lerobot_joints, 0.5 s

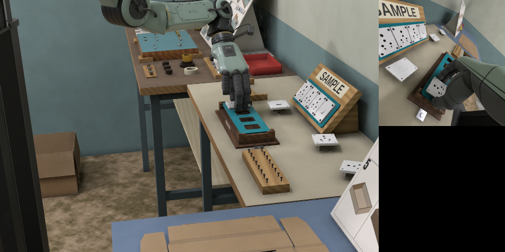R joints -50 24 60 -31 -104 120, 480 298 53, 0 0 -100, 30 -95 0, 55, tips 20 18 149, 31 93 150, 9 91 150, -13 49 78. Torso joints 794. Base. Camera 528 -1388 619, -10 93 -36, 99 9 -4
{"j1.pos": -49.8, "j2.pos": 24.0, "j3.pos": 60.5, "j4.pos": -31.5, "j5.pos": -104.2, "j6.pos": 120.0, "grip.pos": 48, "thumb_x.pos": 19.5, "thumb_y.pos": 17.7, "thumb_z.pos": 149.2, "index_x.pos": 30.9, "index_y.pos": 93.1, "index_z.pos": 150.2, "middle_x.pos": 8.5, "middle_y.pos": 91.4, "middle_z.pos": 150.1, "ring_x.pos": -13.3, "ring_y.pos": 48.9, "ring_z.pos": 78.4, "t1.pos": 794.0, "forward.pos": 0.0, "left.pos": 0.0, "turn_left.pos": 0.0}

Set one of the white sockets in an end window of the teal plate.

{"j1.pos": -49.8, "j2.pos": 24.0, "j3.pos": 60.4, "j4.pos": -31.4, "j5.pos": -104.1, "j6.pos": 120.0, "grip.pos": 62, "thumb_x.pos": 19.5, "thumb_y.pos": 11.4, "thumb_z.pos": 149.2, "index_x.pos": 30.9, "index_y.pos": 99.8, "index_z.pos": 150.2, "middle_x.pos": 8.5, "middle_y.pos": 105.1, "middle_z.pos": 150.0, "ring_x.pos": -13.3, "ring_y.pos": 48.9, "ring_z.pos": 79.4, "t1.pos": 794.0, "forward.pos": 0.1, "left.pos": 0.0, "turn_left.pos": 0.0}
